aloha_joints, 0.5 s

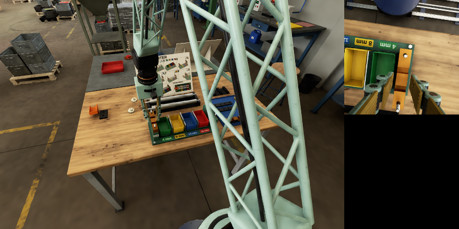R joints -13 31 121 0 28 13, 650 142 137, 0 0 -100, 0 100 0, 40. Torso joints 166. Base. Head -15 45. Camera 59 189 738, 68 -18 -71, -26 -97 0
[-0.226, 0.541, 2.107, -0.004, 0.493, 0.226, 0.22, 0.166, 0.000, 0.000, 0.000, -0.261, 0.785]

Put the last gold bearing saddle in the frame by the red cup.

[-0.106, 0.450, 2.116, 0.003, 0.575, 0.329, 0.25, 0.166, 0.000, 0.000, 0.000, -0.262, 0.785]
